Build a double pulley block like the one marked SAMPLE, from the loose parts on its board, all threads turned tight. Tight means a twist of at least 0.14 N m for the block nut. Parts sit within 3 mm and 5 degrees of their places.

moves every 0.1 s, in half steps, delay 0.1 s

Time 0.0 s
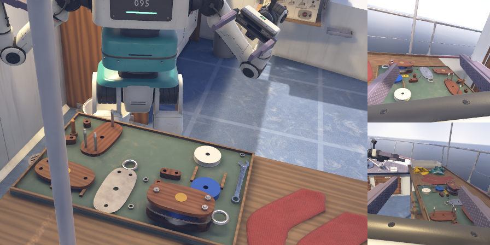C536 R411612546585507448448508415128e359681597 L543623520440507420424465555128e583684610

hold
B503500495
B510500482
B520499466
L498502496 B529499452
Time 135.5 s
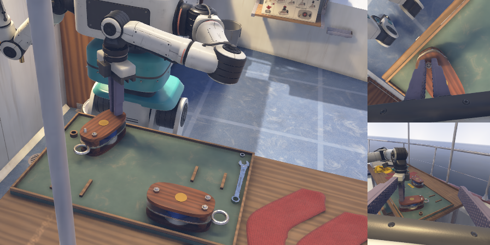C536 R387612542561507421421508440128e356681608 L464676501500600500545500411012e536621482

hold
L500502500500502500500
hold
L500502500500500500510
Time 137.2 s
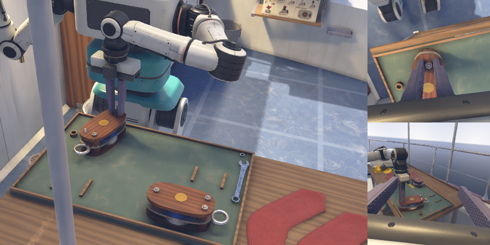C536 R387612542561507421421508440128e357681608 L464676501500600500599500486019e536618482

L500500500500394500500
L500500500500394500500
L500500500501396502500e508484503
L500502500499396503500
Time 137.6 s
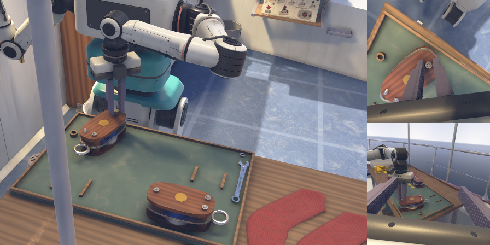C536 R387612542561507421421508440128e357681608 L464676501500600500579500562019e537616483

L500500500500396500500
L500500500500396500500
L500500500500396500500
L500500500500394500500
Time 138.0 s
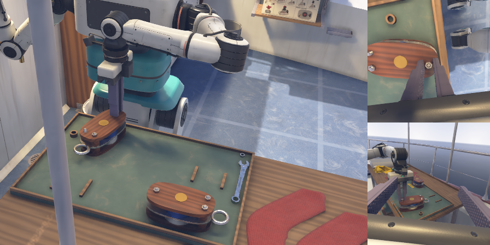C536 R387612542561507421421508440128e357681608 L464676501500600500511500599019e537613483

L500500500500394500500e502480504
L500500500500396500500
L500500500500396500500
L500502500500396500500
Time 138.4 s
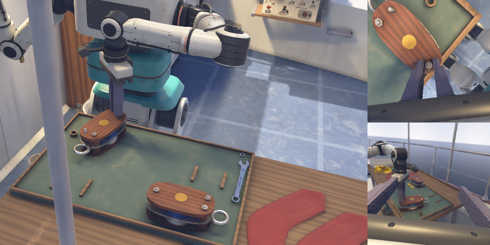C536 R387612542561507421421508440128e357681608 L464676501500600500435500576019e537610484

L500500500500396500500
L500500500500394500500
L500500500498394501500
L500500500498396501500e501478506
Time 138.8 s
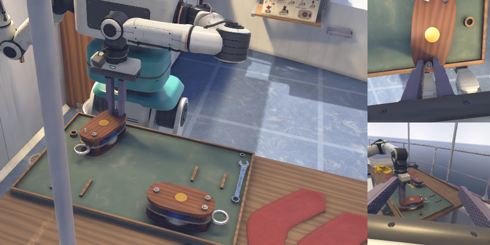C536 R387612542561507421421508440128e357681608 L464676501500600500400500506019e538607484

L500502500500396500500
L500500500500396500500
L500500500500402500500
L500500500500440500500
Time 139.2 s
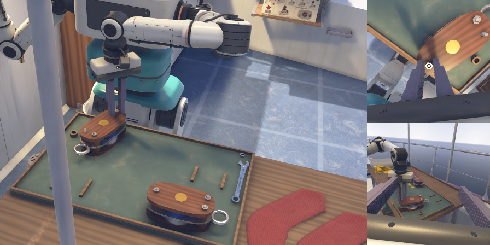C536 R387612542561507421421508440128e356681608 L464676501500600500425500434019e538603486

L500500500500480500500
hold
L500500500500500500488
hold
hold
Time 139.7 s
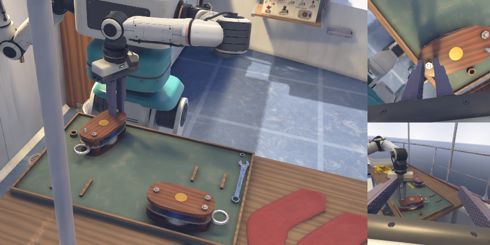C536 R387612542561507421421508440128e356681608 L464676501500600500431500427019e538603486

hold
hold
hold
L500500500500508500500
L500500500500546500500
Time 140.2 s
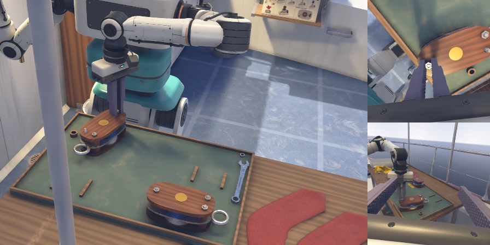C536 R387612542561507421421508440128e356681608 L464676501500600500431500428012e538603486

L500500500500586500500
L500500500500602500500e498512496
L500500500500604500500
L500500500500604500500
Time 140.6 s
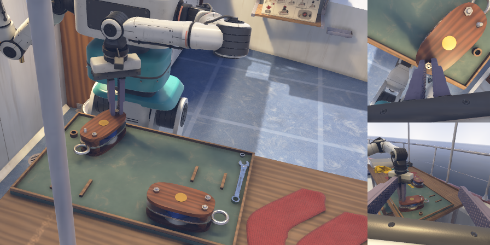C536 R387612542561507421421508440128e357681608 L464676501500600500401500483012e538606485

L500500500500606500500
L500500500500606500500
L500500500500604500500
L500500500499604498500
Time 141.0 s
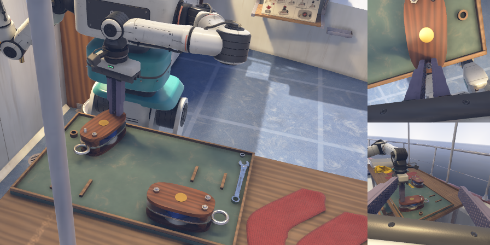C536 R387612542561507421421508440128e357681608 L464676501500600500420500560012e538610484

L500500500499606498500e495508498
L500500500500606500500
L500500500500604500500
L500500500500604500500
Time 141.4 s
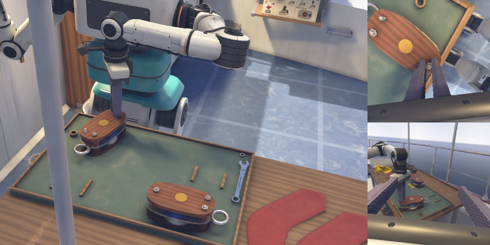C536 R387612542561507421421508440128e357681608 L464676501500600500488500599012e537613483

L500500500500606500500
L500500500499606498500
L500500500499606498500e499506498
L500500500500604500500
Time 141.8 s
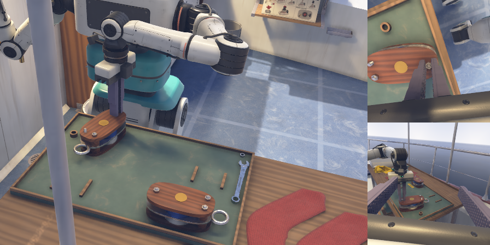C536 R387612542561507421421508440128e357681608 L464676501500600500563500577012e537616483

L500500500500604500500
L500500500500606500500
L500500500500606500500
L500500500499606498500
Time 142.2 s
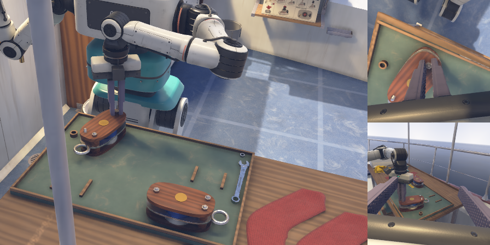C536 R387612542561507421421508440128e356681608 L464676501500600500600500508012e537619482

L500500500499606498500e499504498
L500500500500604500500
L500500500500604500500
L500500500499606498500
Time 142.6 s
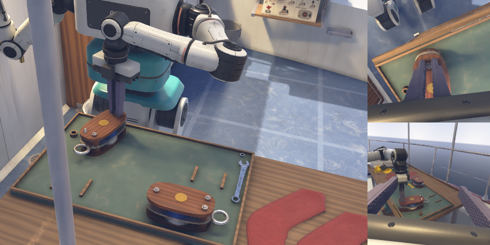C536 R387612542561507421421508440128e357681608 L464676501500600500574500433012e536621482

L500500500499598498500
L500500500500560500500
L500500500500520500500
hold
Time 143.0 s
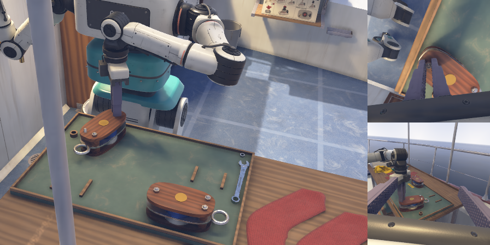C536 R387612542561507421421508440128e357681608 L464677501500600500526500404012e536622482

hold
L500500500500500500510
L500500500500500500507
hold
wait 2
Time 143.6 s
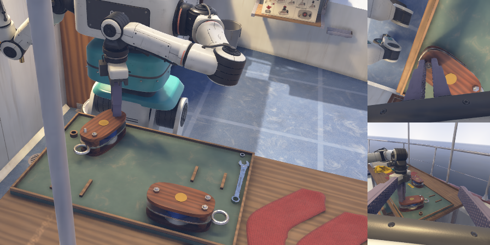C536 R387612542561507421421508440128e357681608 L464677501500600500526500403019e536622482

hold
L500500500500476500500
L500500500500434500500
L500500500500404500500e503486501
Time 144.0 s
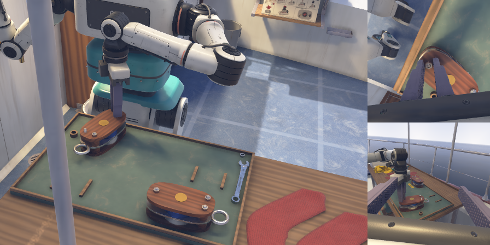C536 R387612542561507421421508440128e357681608 L464677501500600500548500412019e536622482

L500500500500396500500
L500500500500396500500
L500498500500396500500
L500500500500394500500
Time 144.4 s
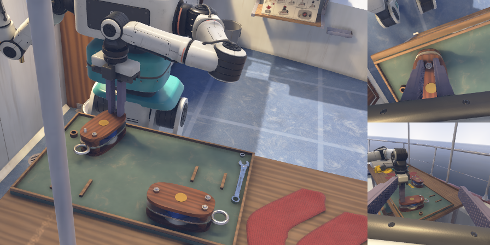C536 R387612542561507421421508440128e356681608 L464676501500600500596500473019e536619482

L500500500500394500500e503486501
L500500500501396502500
L500498500501396502500
L500500500500396500500
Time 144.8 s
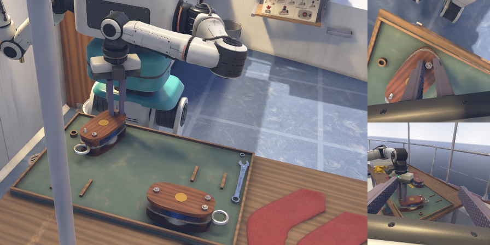C536 R387612542561507421421508440128e357681608 L464676501500600500586500551019e537617483

L500500500500396500500e499486503
L500500500500394500500
L500500500500394500500
L500498500500396500500
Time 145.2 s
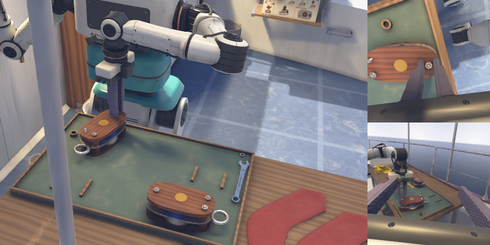C536 R387612542561507421421508440128e357681608 L464676501500600500522500598019e537614483

L500498500500396500500e502480504
L500500500498396501500
L500500500498396501500
L500500500500396500500
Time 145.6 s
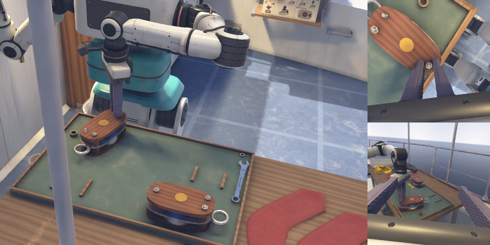C536 R387612542561507421421508440128e357681608 L464676501500600500445500584019e537610484

L500500500500394500500
L500500500500394500500
L500500500500396500500e504478505
L500500500500396500500
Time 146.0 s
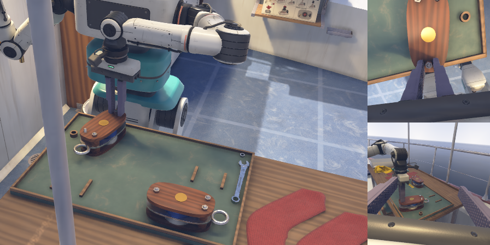C536 R387612542561507421421508440128e357681608 L464676501500600500402500518019e537607484

L500500500500396500500
L500500500498396501500
L500500500500394500500
L500500500500418500500
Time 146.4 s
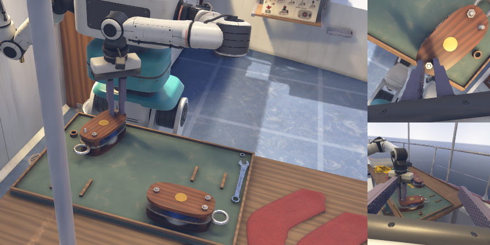C536 R387612542561507421421508440128e357681608 L464676501500600500419500442019e538603485

L500500500500462500500
hold
L500500500
L500500500500502500488
hold
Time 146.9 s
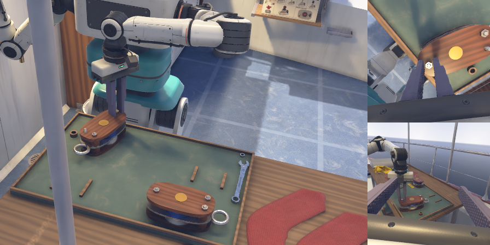C536 R387612542561507421421508440128e357681608 L464676501500600500430500429019e538603485

L500500500500500500500
hold
hold
hold
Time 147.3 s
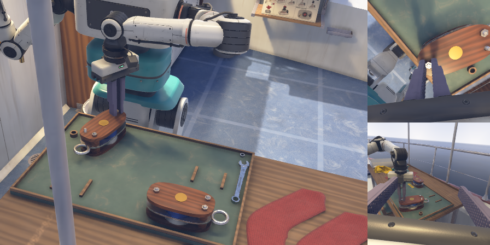C536 R387612542561507421421508440128e357681608 L464676501500600500429500429012e538603485

L500500500500524500500
L500500500500566500500
L500500500500596500500
L500500500500604500500e503512497
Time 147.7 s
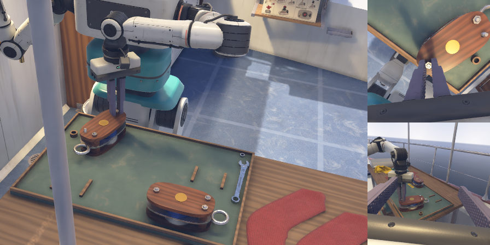C536 R387612542561507421421508440128e357681608 L464676501500600500406500466012e538605485

L500500500500604500500
L500500500500604500500
L500500500500604500500
L500502500500606500500
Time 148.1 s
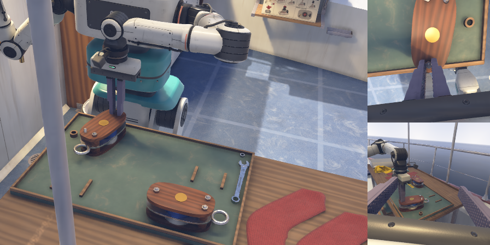C536 R387612542561507421421508440128e357681608 L464676501500600500410500544012e538609484

L500502500500606500500
L500502500500604500500e499510498
L500500500500604500500
L500500500500604500500
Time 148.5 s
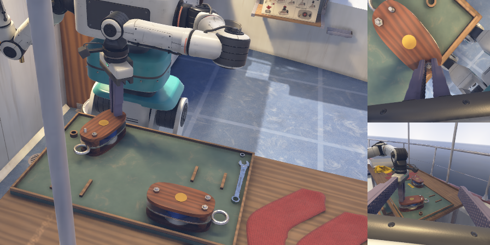C536 R387612542561507421421508440128e357681608 L464676501500600500469500595012e537612483

L500500500500606500500
L500500500500606500500
L500500500500604500500
L500500500500604500500e497506499
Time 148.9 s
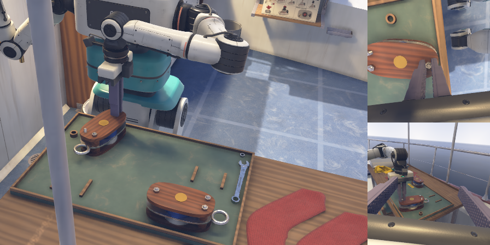C536 R387612542561507421421508440128e356681608 L464676501500600500548500588012e537615483

L500502500500604500500
L500502500500606500500
L500502500500606500500
L500502500500604500500
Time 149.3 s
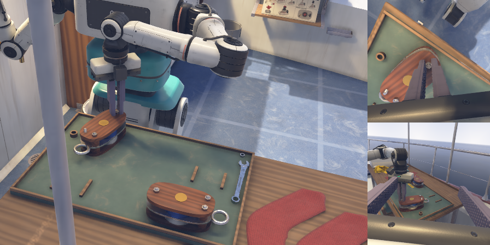C536 R387612542561507421421508440128e357681608 L464676501500600500597500526012e537618482

L500502500500604500500
L500500500500604500500
L500500500500604500500e500502500
L500500500500606500500
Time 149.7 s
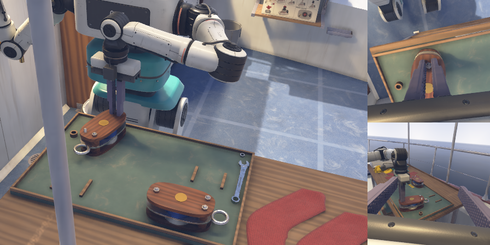C536 R387612542561507421421508440128e357681608 L464676501500600500586500449012e536620482

L500500500500606500500
L500502500500604500500
L500500500500580500500
L500500500500538500500
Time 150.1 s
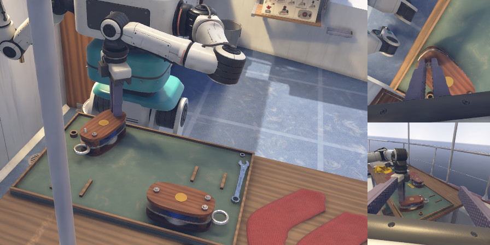C536 R387612542561507421421508440128e356681608 L464676501500600500530500405012e536622482

hold
hold
L500500500500500500510
L500500500500500500507
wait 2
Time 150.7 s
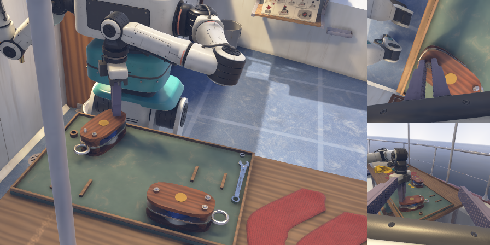C536 R387612542561507421421508440128e356681608 L464676501500600500526500403013e536622482

hold
hold
L500500500500492500500
L500500500500456500500
